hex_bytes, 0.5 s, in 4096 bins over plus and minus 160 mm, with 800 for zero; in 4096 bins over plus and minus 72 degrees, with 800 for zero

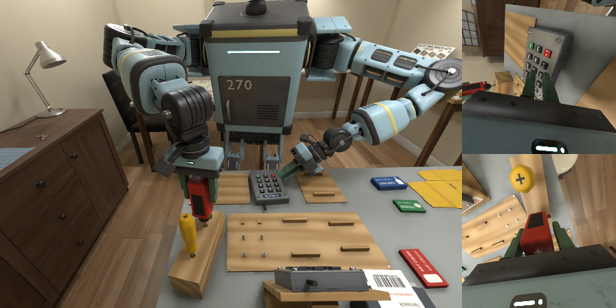R -80 337 361, 1 100 0, -97 1 24, 54. L 167 458 575, -77 64 -5, 64 77 4, 14. Base. Camera 510, -1 53 85, 100 3 0

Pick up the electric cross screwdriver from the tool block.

7FF7FF8727FF7FD80DE03800800800800800800DEA800800800
